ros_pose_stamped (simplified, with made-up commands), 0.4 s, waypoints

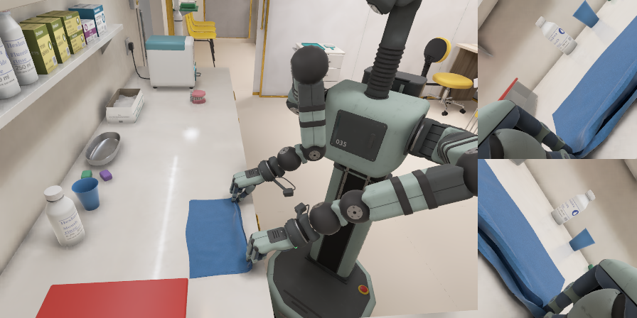R 432 -204 16, 20 -27 -94, 75 -58 33, 0, tips 13 33 106, 14 45 106, 6 38 53, -8 36 47. L 567 -35 19, 25 -23 -94, -72 61 -34, 0, tips 12 -37 105, 13 -47 106, 6 -38 53, -8 -36 47. Camera 942 208 610, -65 -52 -56, -64 76 4
right_pose: {position: {x: 0.4324, y: -0.2042, z: 0.0159}, orientation: {x: 0.888, y: 0.426, z: 0.033, w: 0.171}}
right_gripper: {position: 0.0000}
right_thumb: {thumb_x: 0.0126, thumb_y: 0.0331, thumb_z: 0.1056}
right_index: {index_x: 0.0141, index_y: 0.0447, index_z: 0.1059}
right_middle: {middle_x: 0.0055, middle_y: 0.0378, middle_z: 0.0529}
right_ring: {ring_x: -0.0084, ring_y: 0.0361, ring_z: 0.0470}
left_pose: {position: {x: 0.5667, y: -0.0352, z: 0.0193}, orientation: {x: -0.411, y: 0.895, z: -0.159, w: 0.066}}
left_gripper: {position: 0.0000}
left_thumb: {thumb_x: 0.0120, thumb_y: -0.0367, thumb_z: 0.1051}
left_index: {index_x: 0.0133, index_y: -0.0473, index_z: 0.1064}
left_middle: {middle_x: 0.0056, middle_y: -0.0380, middle_z: 0.0528}
left_ring: {ring_x: -0.0083, ring_y: -0.0359, ring_z: 0.0469}

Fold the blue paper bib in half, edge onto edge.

right_pose: {position: {x: 0.4324, y: -0.2046, z: 0.0199}, orientation: {x: 0.888, y: 0.426, z: 0.033, w: 0.171}}
right_gripper: {position: 0.0320}
right_thumb: {thumb_x: 0.0126, thumb_y: 0.0080, thumb_z: 0.1038}
right_index: {index_x: 0.0123, index_y: 0.0692, index_z: 0.1052}
right_middle: {middle_x: 0.0055, middle_y: 0.0366, middle_z: 0.0591}
right_ring: {ring_x: -0.0083, ring_y: 0.0336, ring_z: 0.0553}
left_pose: {position: {x: 0.5663, y: -0.0360, z: 0.0233}, orientation: {x: -0.411, y: 0.895, z: -0.159, w: 0.066}}
left_gripper: {position: 0.0321}
left_thumb: {thumb_x: 0.0128, thumb_y: -0.0086, thumb_z: 0.1039}
left_index: {index_x: 0.0124, index_y: -0.0692, index_z: 0.1049}
left_middle: {middle_x: 0.0057, middle_y: -0.0367, middle_z: 0.0613}
left_ring: {ring_x: -0.0082, ring_y: -0.0336, ring_z: 0.0555}
